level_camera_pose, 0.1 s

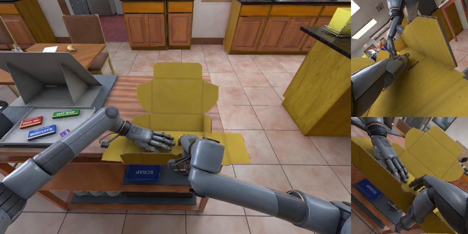R 37 528 321, -5 100 3, -15 -4 99, 96, tips 17 -11 122, 29 106 123, 6 107 125, -18 107 121. L -105 587 383, 30 95 -5, -95 31 12, 28, tips 58 -103 74, 33 -143 96, 6 -153 101, -22 -144 97. Base. Head 0 45. Camera 1398, 0 71 71, 100 0 0
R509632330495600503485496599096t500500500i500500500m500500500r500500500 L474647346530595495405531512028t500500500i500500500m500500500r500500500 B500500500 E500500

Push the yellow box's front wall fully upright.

R509635331494600503485496599096t500501500 L473649346526596494404526512014i500501501m500515514r501502502
